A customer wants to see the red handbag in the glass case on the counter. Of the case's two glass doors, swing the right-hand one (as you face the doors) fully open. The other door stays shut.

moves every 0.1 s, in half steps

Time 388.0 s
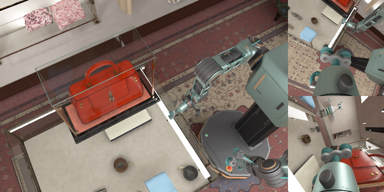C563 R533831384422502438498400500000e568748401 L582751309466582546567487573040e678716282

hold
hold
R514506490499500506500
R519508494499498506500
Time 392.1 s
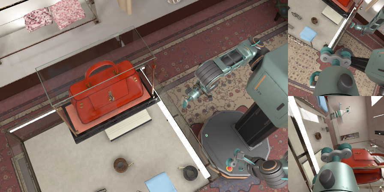C563 R552830400428516432488401490040e569750399 L582751308466582546567487573040e678716282

hold
hold
hold
hold
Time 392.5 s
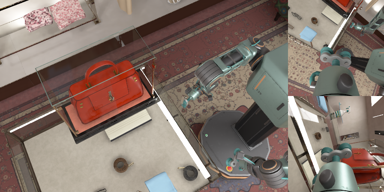C563 R552830400428516432488401490040e569750399 L582751308466582546567487573040e678716282

hold
hold
hold
hold
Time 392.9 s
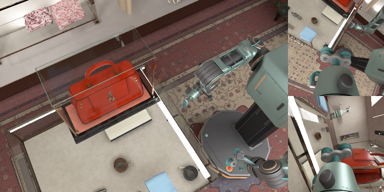C563 R552830400428516432488401490040e569750399 L582751308466582546567487573040e678716282

hold
hold
hold
hold
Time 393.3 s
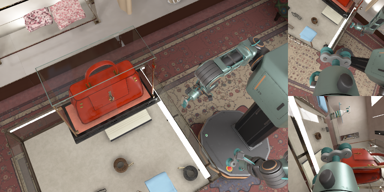C563 R552830400428516432488401490040e569750399 L582751308466582546567487573040e678716282

done
